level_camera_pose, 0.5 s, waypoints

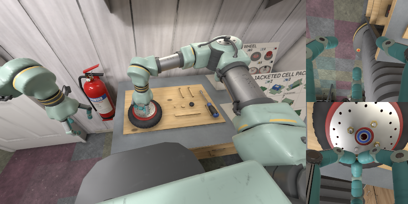R -46 454 334, 0 100 0, 100 0 -6, 5, tips 0 -11 132, 9 5 132, -8 4 133. L -314 406 228, 0 100 1, 70 0 71, 70, tips 0 43 147, 37 -21 147, -37 -21 147. Base. Head -13 49. Camera 555, 0 76 65, 100 0 0
R488613334500600500600500494005t500500500i500500500m500500500 L421602307500600501570500571070t500500500i500500500m500500500 B500500500 E500500

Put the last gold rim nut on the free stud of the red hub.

R488619334501600500600499493000t500502499i495498496m504498498 L421602307501600501570499571070 B500499500
